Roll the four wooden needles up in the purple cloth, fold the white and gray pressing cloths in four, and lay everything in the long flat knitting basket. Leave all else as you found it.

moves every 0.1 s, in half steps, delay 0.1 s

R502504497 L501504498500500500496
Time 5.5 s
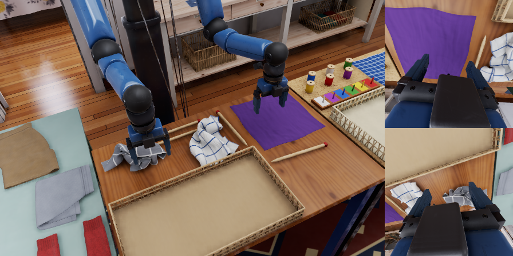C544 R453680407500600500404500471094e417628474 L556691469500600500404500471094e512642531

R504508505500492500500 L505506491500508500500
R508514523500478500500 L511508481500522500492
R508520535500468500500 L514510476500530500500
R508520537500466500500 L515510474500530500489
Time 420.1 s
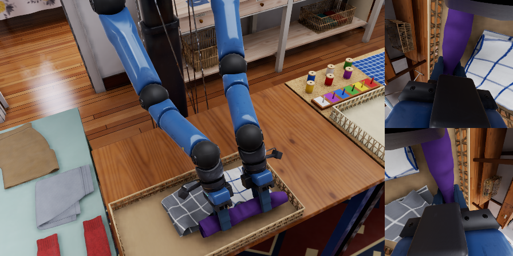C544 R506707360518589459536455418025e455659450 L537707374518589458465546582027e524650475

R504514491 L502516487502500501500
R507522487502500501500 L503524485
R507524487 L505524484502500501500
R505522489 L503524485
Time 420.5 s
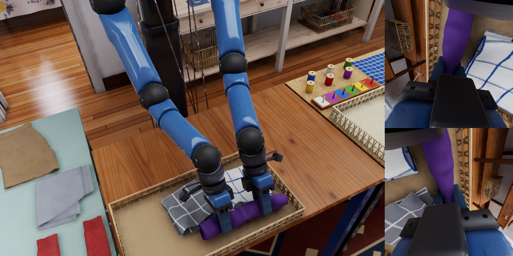C544 R506710359517590460536456418025e456657448 L537710373517589459464545582027e524647473

R506520492 L502520487503500500500
R505516494 L501518488
R505512494 L501516488
R503510492 L501514488
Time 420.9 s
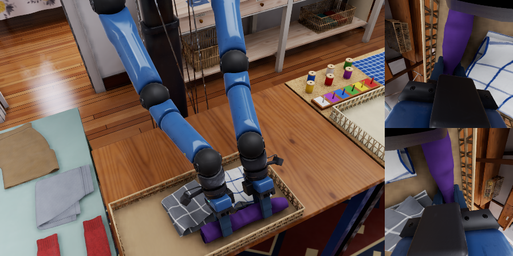C544 R507712359517590460536456418025e456656448 L537713372518590459464544582027e524644471

R505508494
hold
L501508488
hold
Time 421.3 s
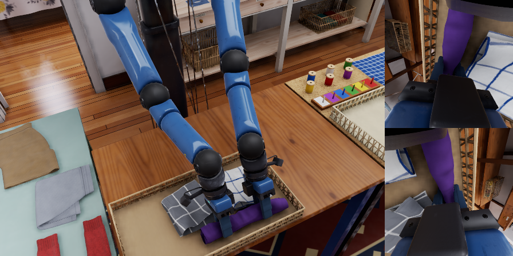C544 R507713358517590460536456418025e456656447 L538713372518590459464544582027e524644471

hold
R504506495500500500504
hold
R504506495500500500510
hold
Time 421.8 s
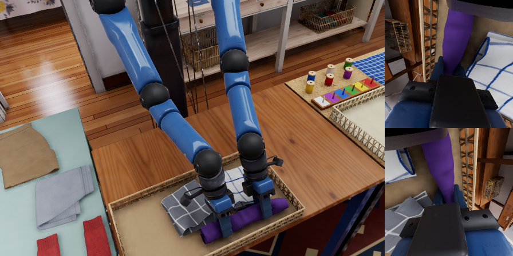C544 R507713359517590460536456418035e456656447 L537713372518590460464544582027e524644471

R502506494
L501506488
hold
R505506494500500500491 L501508488499500502490
hold
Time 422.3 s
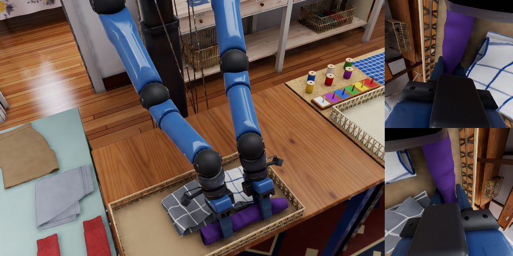C544 R507713359517590460536456418035e456656447 L537713372518590460464544582027e524644471

hold
R502506494 L502506487
hold
R502504494502500501505 L501506488500502500510
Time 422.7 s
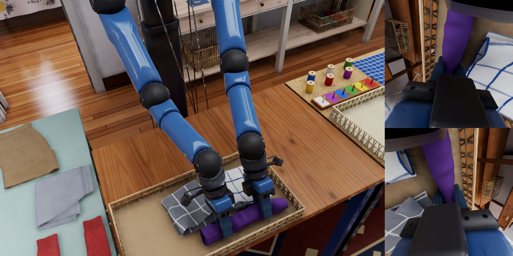C544 R507713358517590460536456418027e456656447 L537713372517590459464544582027e524644471

L503506490500500500505
L503506490
hold
hold
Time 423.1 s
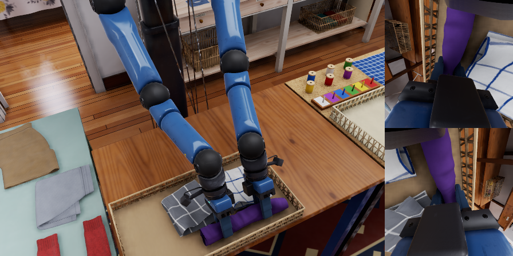C544 R507713358517590460537457418032e456656447 L538713372517590459464544582036e524644471

hold
R504506495500500500505 L501508488500500500505
R504504495
R504504495500500500505 L501506488501500498510
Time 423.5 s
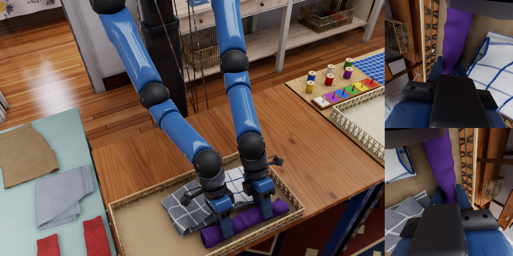C544 R507712359517590460536457418037e456656447 L538713372517590459464544582032e524644471

R505504494 L501504488
R505504494501500498505 L500506490502500501505
R502502494
R502504494500500500503 L503506490500500500503
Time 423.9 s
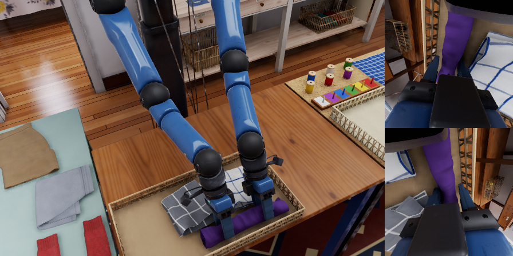C544 R507712358518590460536457418047e456656447 L537712372517590460464544582047e524644471

hold
hold
R504504495
hold
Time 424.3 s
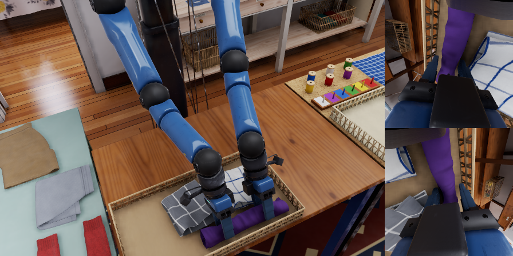C544 R507712359518590460536456418050e456656447 L538712372517590459464544582050e524644471

hold
hold
hold
hold
R502506494
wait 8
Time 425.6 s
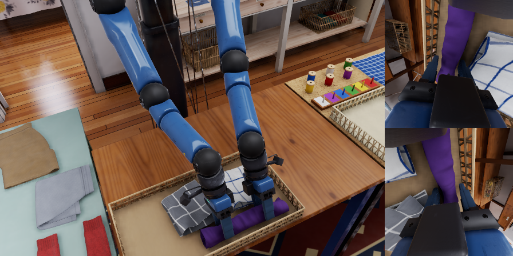C544 R506712359518590460536456418050e456656447 L538712372517590459464544582050e524644471

hold
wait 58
R502502494 L500504490
R501498496 L499500492
R501494498 L499496494
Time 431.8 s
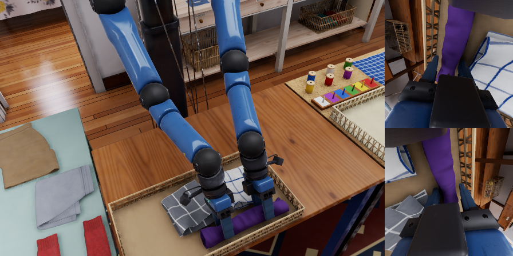C544 R506711359518590460536456418050e456657448 L537711372517590459464544582050e524645472

R502492501 L500494497
R500492503 L498492499
R499492502 L498490499
R499488502 L497490500
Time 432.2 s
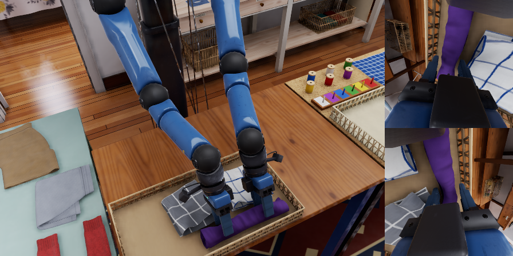C544 R506708360518590460536456418050e455658449 L537708373517590459464544582050e524649474

R499486502 L498490503
R499484504 L498484503
R499482504500500500503 L496480502502500501503
R498478506 L495478504
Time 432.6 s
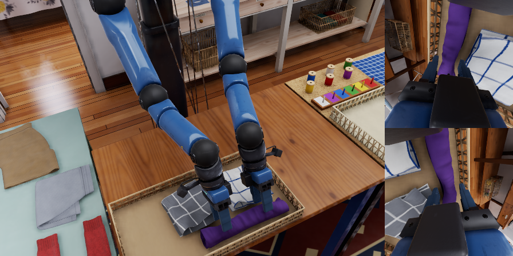C544 R505704362518590460536456418050e454660450 L536704376517590459464544582050e523652476

R497474508502500501504 L495474504
R497472510 L495472506
R497472510 L495472511
R495472514 L493474513
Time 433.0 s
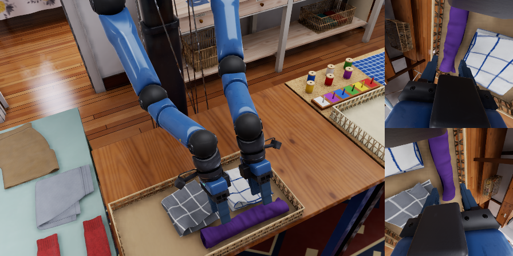C544 R504697364517590460536457418054e454661452 L535697378517590460464544582053e523655479

R494474515500500500505 L494474515500500500506
R487476518 L498476523
R478476524498500499504 L501476533498500499504
R466476530 L509476546
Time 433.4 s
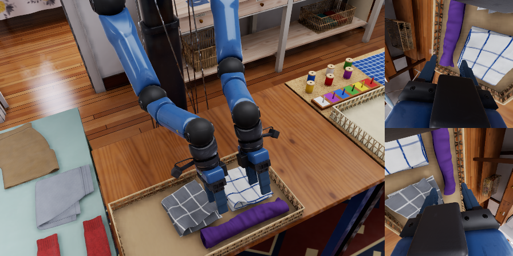C544 R501690369518590460536456418063e452665455 L534690384517590459464544582063e522660483

R456476533498500499504 L514476559498500499504
R447476538 L519476569
R441478541499500502504 L524478576500500500504
R438480541 L527482582500500500500
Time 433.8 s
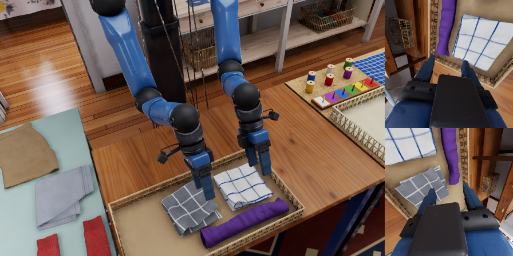C544 R490684378519589459536455418071e445672462 L537684398518589458465546582071e524669494

R435484542500502500504 L529486583500500497504
R435490542 L528490580
R435496539498500499500 L527496579500500500500
R439500537 L526500573500500500500
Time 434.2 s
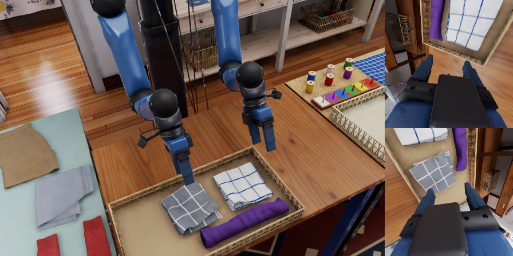C544 R476680388519589457535454419075e437677469 L542680417518588457465547581075e525676506

R441504534 L525504570
R442504532499500502500 L525504570498500499500
R439504533499500502503 L525504570498500499503
R438504534498500499500 L528504570
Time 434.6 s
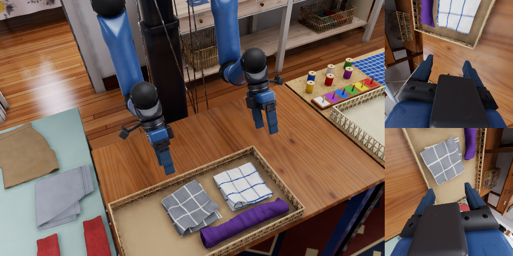C544 R462679396519588456535452420075e431682477 L548680434519588455466548580075e526682519

R436504533498500499504 L528504570500500500504
R435506532 L529506573
R436506530 L529506573498500499500
R435504532500500500500 L529504573
